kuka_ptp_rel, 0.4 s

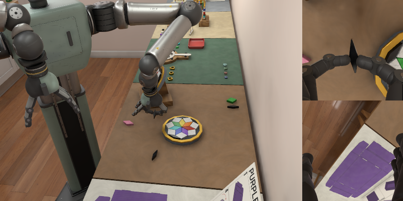R joints 135 29 -110 127 -68 33 97, 397 -104 328, 0 0 -100, 0 100 0, 126, tips 0 -75 145, 23 74 147, 0 74 147, -23 74 147. L joints 93 59 -123 134 -79 -11 26, 275 321 58, -20 16 -97, 74 67 -5, 8, tips 0 15 129, 23 -92 138, 0 -11 131, -23 -92 138. Torso joints 813. Base. Camera 1191 -153 851, -73 37 -57, 50 86 -8

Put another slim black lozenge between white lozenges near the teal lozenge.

R: PTP_REL {A1 0.12, A2 0.09, A3 0.16, A4 0.27, A5 -0.01, A6 0.05, A7 0.24}
L: PTP_REL {A1 0.16, A2 -5.39, A3 2.13, A4 -14.48, A5 1.41, A6 6.42, A7 -0.27}
L: GRIP(0.0)
L: SET_index({index_x 0.0, index_y 3.4, index_z 2.0})
L: SET_ring({ring_x 0.0, ring_y -2.2, ring_z -2.7})
